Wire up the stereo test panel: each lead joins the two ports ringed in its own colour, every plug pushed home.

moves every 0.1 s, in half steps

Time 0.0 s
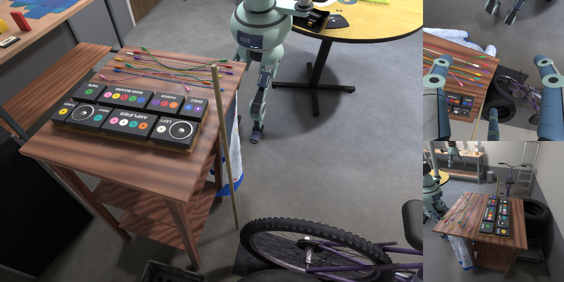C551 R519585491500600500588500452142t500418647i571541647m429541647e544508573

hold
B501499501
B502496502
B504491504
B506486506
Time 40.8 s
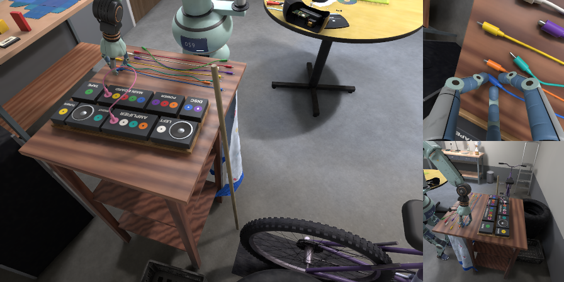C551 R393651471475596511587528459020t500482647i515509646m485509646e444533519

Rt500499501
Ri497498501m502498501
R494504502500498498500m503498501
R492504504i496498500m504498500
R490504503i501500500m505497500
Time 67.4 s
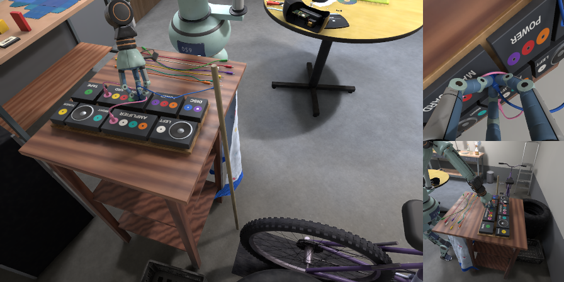C551 R430641416509588453517452414005t500490643i509506646m491505645e449530507

R500506500t500517489i471483476m529484476
R500500500t500507496i485490489m516492489
Rt500494502i502500499m498502499
R502498502t500490503i508504501m492506501
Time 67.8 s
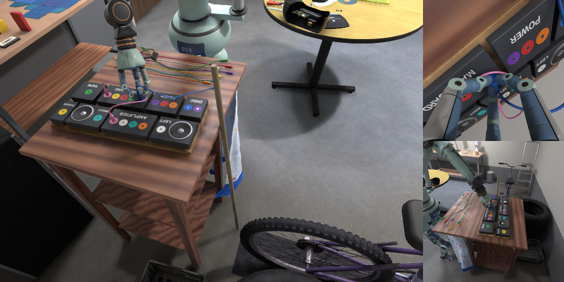C551 R430641416509588453517452414007t500488644i510506645m490505645e449530507

R504474506506510496500t500490503i509505501m491507501
R507446508512522493500m492506501
R523426515519532491500t500498501i503502501m497502501
R543422523523542487500
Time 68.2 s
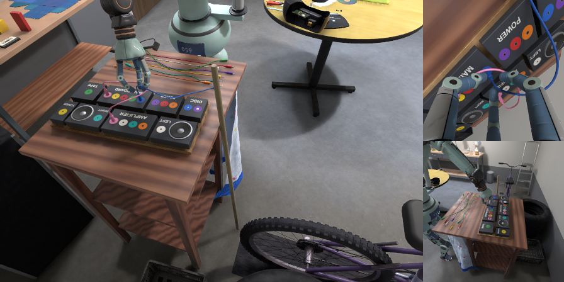C551 R432631418507591459502459409027t500479647i518510646m481511646e452526512

R562434530525548485500t500502500i499499500m501499500
R580452533527550486500t500501500i499500500
R594474532529548486500m501499500
R614490533527548484500t500493502
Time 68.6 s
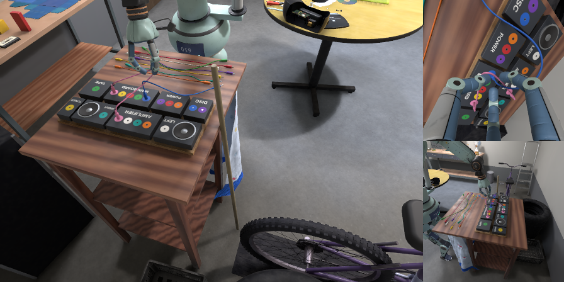C551 R446621425505597475466478409022t500485645i518510647m482511646e459521517

R616504533525546484500t500493502
R612518531525546484500t500491503
R607530527525544484500t500489503
R605540524525546482500t500488504
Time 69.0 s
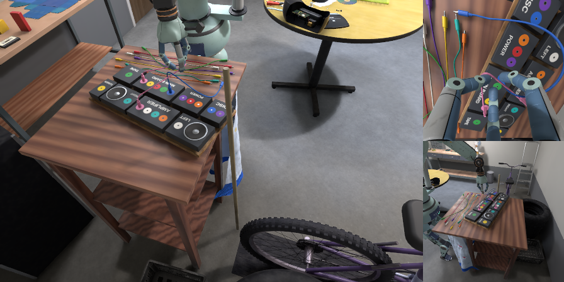C551 R468624432508599491436498423021t500486644i518511647m482510647e465522515

R597550522525546482500t500487504
R587558519525546484500t500486505
R565560512523544485500t500485505
R550558509521540485500t500483506
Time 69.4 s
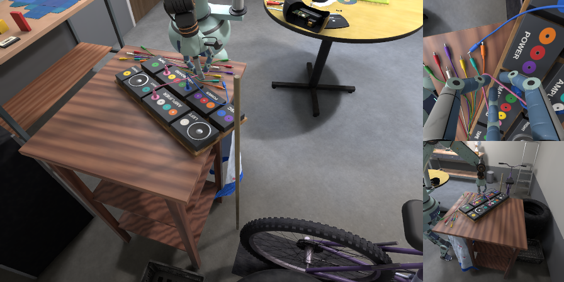C551 R485636436518598504415517450020t500486644i518511647m482510647e469528507

R534550506517532487500t500481506
R524540503513524489500t500478507
R518526501506514494500t500475508
Rt500473508i501501501
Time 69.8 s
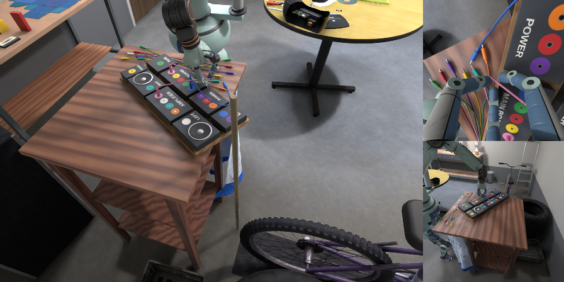C551 R487642436525596509409526467017t500488643i516507645m483510647e468532502

R518516503502502498500t500472508i502503502
Rt500470508i502504502
Rt500469508i502505502
Rt500468508i502507503m498500500
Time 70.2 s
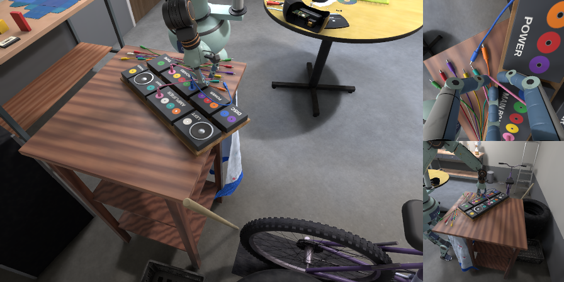C551 R487643437525596509409527468018t500486643i517506645m484510646e468532502

Rt500468508
Rt500467508i502509504m497501501
Ri503510504
Rt500467507
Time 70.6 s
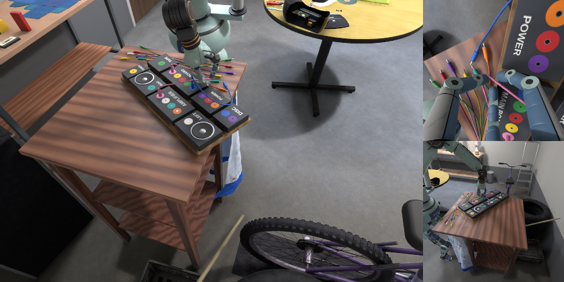C551 R488642437525596509409527468019t500484644i517505645m484509646e468532502

Rt500467507i503512504m497502501
Ri504513504m497502501
Ri504514504
Ri504515504
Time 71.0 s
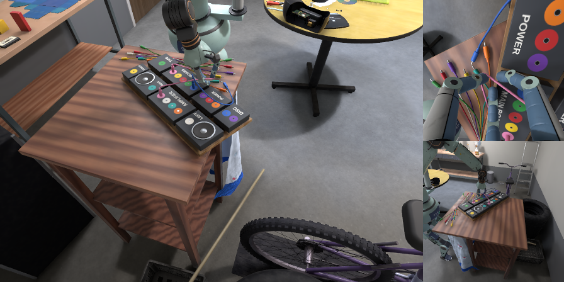C551 R488642437526596509409527468021t500482645i517505645m483509646e468532502

Ri505516505m497503501
Ri505517504
Ri505517504m497504501
Ri506518504
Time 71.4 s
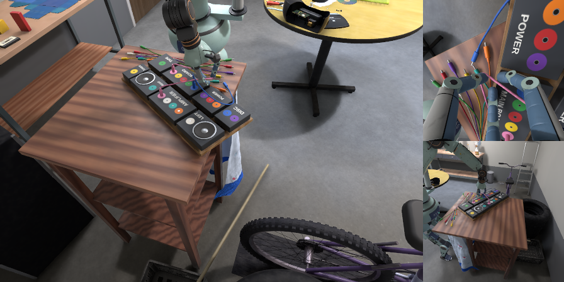C551 R488642437526596509409527468022t500481645i516507645m482509646e468532502

Rm498504501
Ri507518504
Rt500471506i507518505m498505501
hold
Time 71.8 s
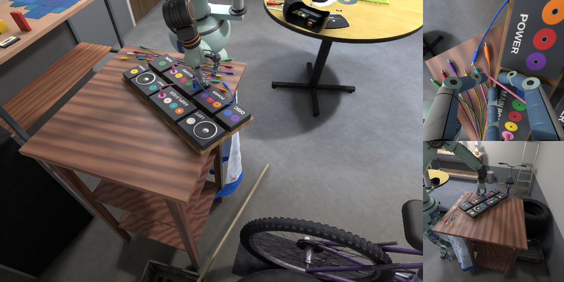C551 R488642437526596509409527468023t500480646i516509645m482509646e468532502

Rt500472506i508518505m499505501
Rt500473506m499506501
Ri509519505
R508516500t500474506
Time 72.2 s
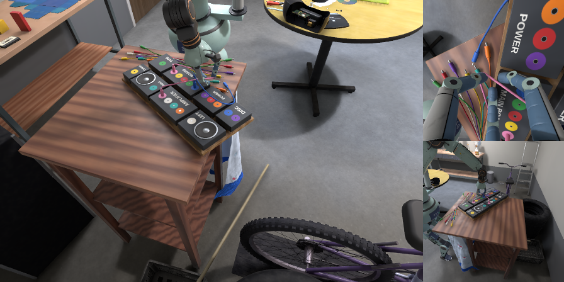C551 R488642437526596509409527468023t500480646i516509646m482509646e468532502

R506512500
R502506502t500476506i509519505m499507502
R500498506t500478504i509517504
R495488510t500480503i509514503m500499500
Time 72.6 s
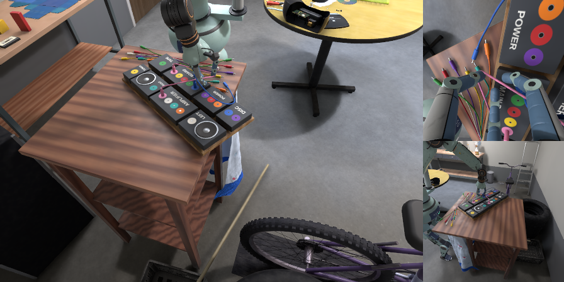C551 R487640438526596509409527468035t500474649i519519649m481515648e468530504

R489478511t500483502i505511501m501496499
R483470515t500487502i499494499
R479468517t500492501i494487497m501497499
R477468517t500497501i492484496
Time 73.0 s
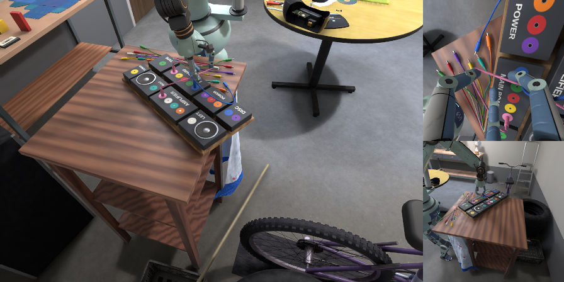C551 R482634440525596509409527469044t500465650i525521650m482511647e466527508

R479470515t500502500i491486496
R485482509t500506499i493489496
R496492504t500509498i494492497
R500500500t500511497
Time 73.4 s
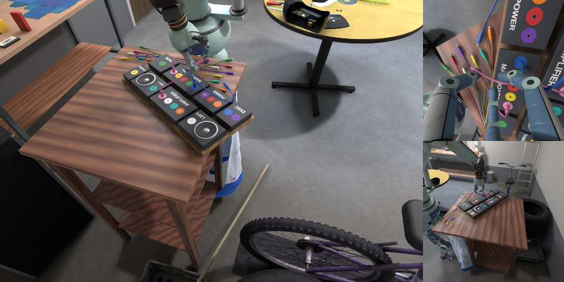C551 R479630442526596509409527468030t500470649i517507645m482510647e465525511

Rt500509497i497498499
Ri498500500
Rt500503499i499502500
Ri500503501
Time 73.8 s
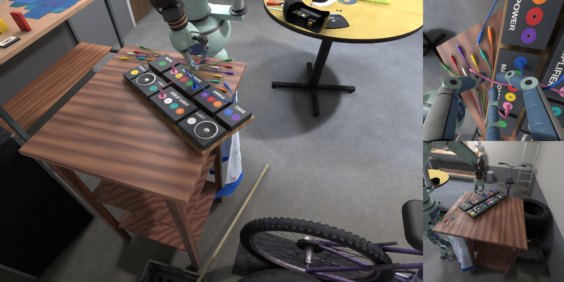C551 R479630442526596509409527468022t500479646i515506645m482510647e465525511

Ri501503501
Ri501503501
Ri501502500
Ri501502500
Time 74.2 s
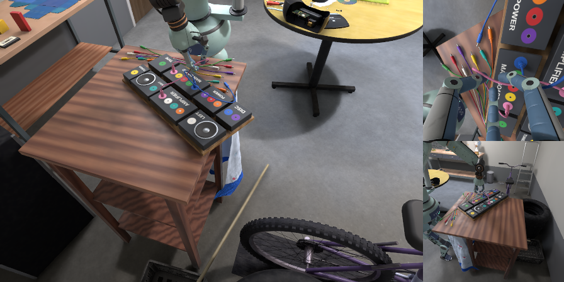C551 R479630442526596509409527468024t500480646i516509646m482510647e465525511

Ri501502500
hold
Ri501501500
hold
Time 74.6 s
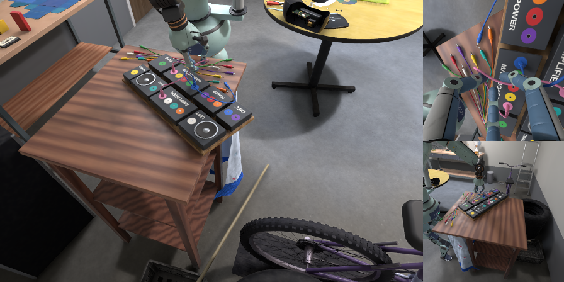C551 R479630442526596509409527468025t500480646i518511646m482510647e465525511

hold
Ri500500501
hold
hold
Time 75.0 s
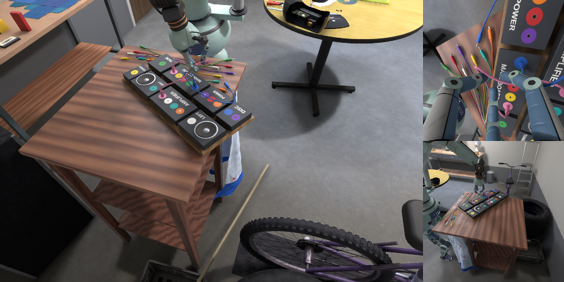C551 R479630442526596509409527468026t500480646i519511647m482510647e465525511

Ri499499500
R492488500t500491500i507504499m493504500
R478468501i509505499
R468456502i509506499
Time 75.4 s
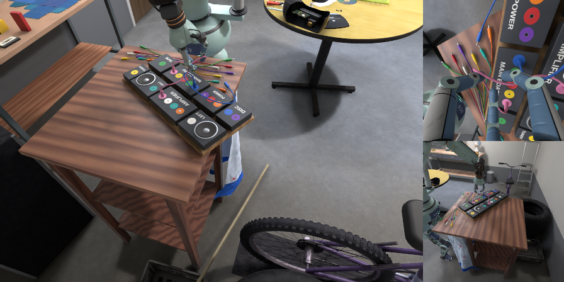C551 R477627442526596509409527468037t500473646i523513646m478513647e464524512

R464452502i506504500
R464454500
R464452500
R464450500t500502500i498499500m504498499
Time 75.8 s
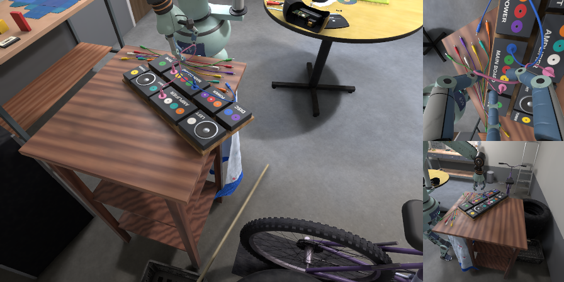C551 R469616442526596509409527468045t500471646i529516646m475514647e462521516

R466454502t500506499i492495498m508495497
R474462500t500509497i487493496m513493495
R486482501m509495497
Rt500503500i495498499m504498500
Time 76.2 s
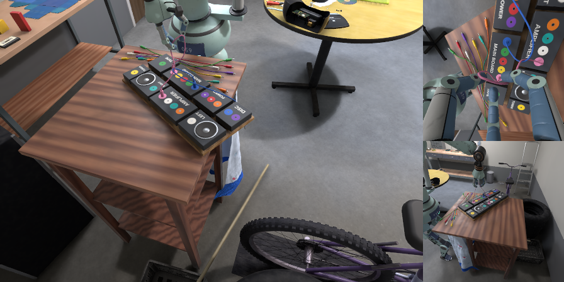C551 R464608443526596509409527468023t500480644i519511644m486508643e461520518

Ri500500501m499500502
Rt500498502m497501502
Rt500499501i501501501
hold
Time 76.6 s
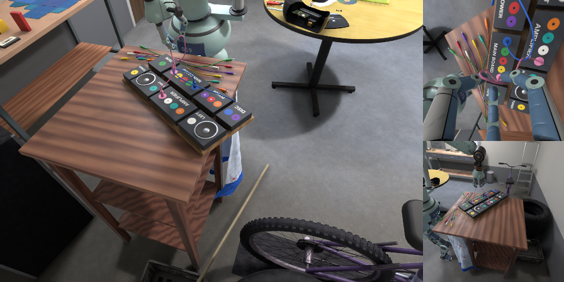C551 R464609443526596509409527468025t500479645i520511645m485509645e461520518

Rm499501501
Rt500499501i501501501m499501501
Rm499501501
hold
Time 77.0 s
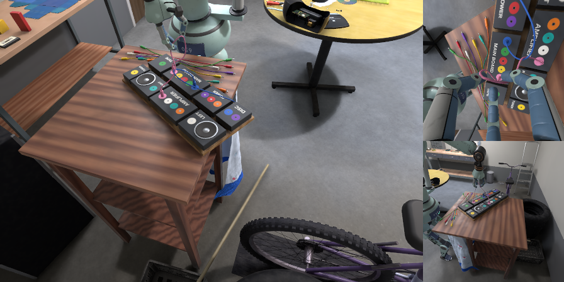C551 R464609443526596509409527468028t500478646i521512646m483510646e461520518

hold
Rt500501500
hold
hold
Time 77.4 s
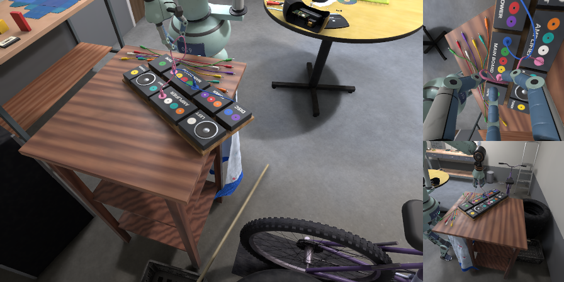C551 R464609443526596509409527468028t500479646i522512646m483510646e461520518

Ri499500500
hold
hold
hold
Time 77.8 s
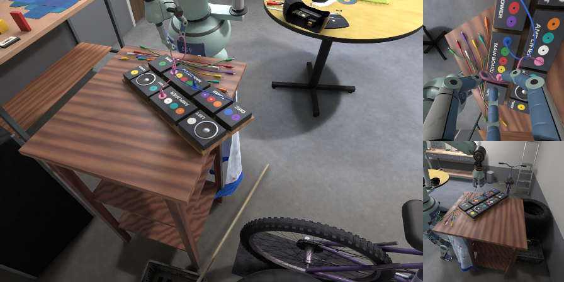C551 R464609443526596509409527468027t500479646i521512646m483510646e461520518

hold
R500484500
R500468498t500490502i507504501m492505502
R498462498t500470503i523514502m474515503
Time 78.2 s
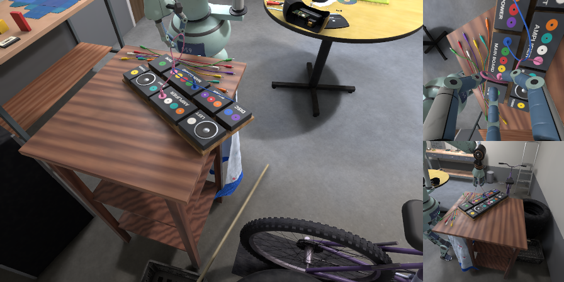C551 R464605442526596509409527468031t500477647i523513647m482511646e461520519

R498462500t500457500i534520500m462522501
R498462500t500465498i530517499m467519499
R498466500
R500478500m491505498
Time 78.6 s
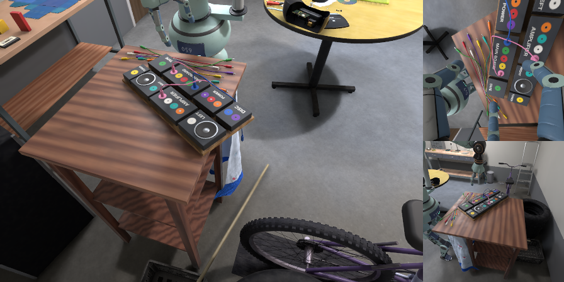C551 R463597442526596509409527468114t500434647i556532648m444532648e461519521

hold
R500500500t500499500
hold
hold
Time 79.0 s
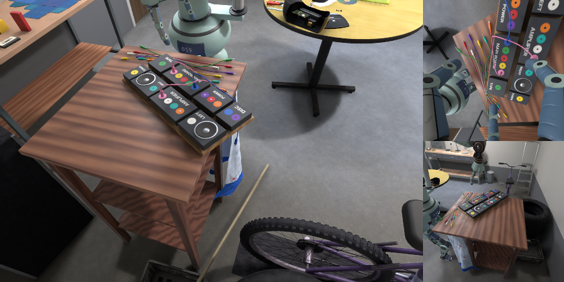C551 R463596442526596509409527468120t500432647i559534647m441534647e461519521

hold
hold
hold
hold
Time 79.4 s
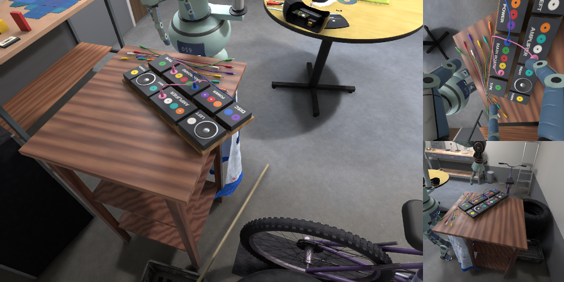C551 R463596442526596509409527468120t500432647i559534647m441534647e461519521

hold
hold
hold
hold
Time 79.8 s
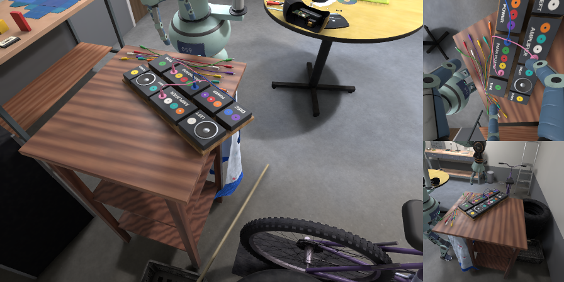C551 R463596442526596509409527468120t500432647i559534647m441534647e461519521

hold
hold
hold
hold
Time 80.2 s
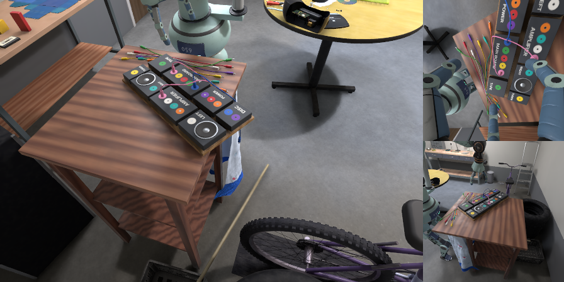C551 R463596442526596509409527468120t500432647i559534647m441534647e461519521

hold
hold
hold
R525506510498494502500
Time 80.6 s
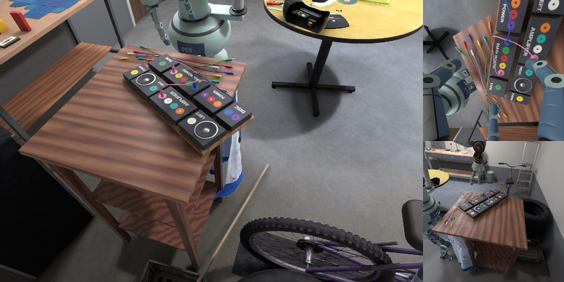C551 R463596442526596509409527468120t500432647i559534647m441534647e461519521

R555512521496488506500
R574524529493484510500
R580538533491482513500
R580556531491478513500
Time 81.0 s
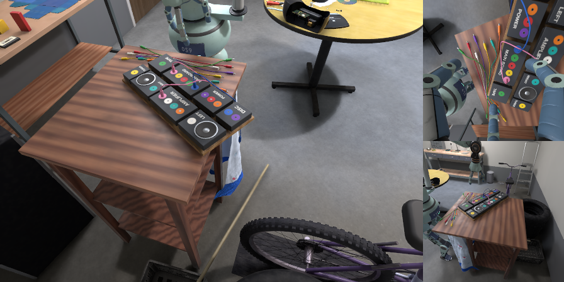C551 R478602448518598507412519457120t500432647i559534647m441534647e466515527

R571568526491476513500
R557580522491478513500
R547590517491478513500
R535596510491478513500
